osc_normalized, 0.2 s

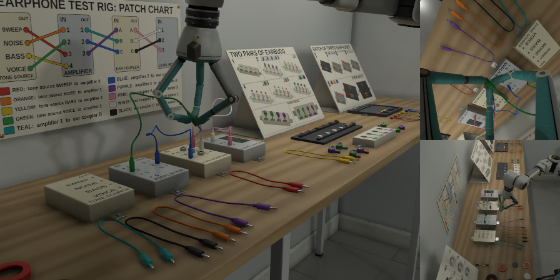R 603 -309 130, 15 -1 -99, 99 8 15, 11, tips 0 -16 165, 9 4 165, -8 4 166. Base. Camera 67 282 318, 62 -75 -25, -77 -64 0

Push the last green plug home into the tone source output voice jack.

[0.137, 0.197, 0.032, 0.005, -0.199, -0.043, 0.99, 0.000, 0.000, 0.000, 0.000, 0.000, 0.000, 0.000, 0.000, 0.000, 0.000, 0.000, 0.000]
